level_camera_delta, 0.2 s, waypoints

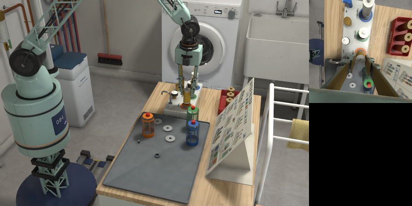R 152 896 1459, 0 100 0, 96 0 -30, 36. Base. Camera 1035, -1 55 83, 100 2 0

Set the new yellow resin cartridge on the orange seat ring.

R500509500500500499492 B500499500
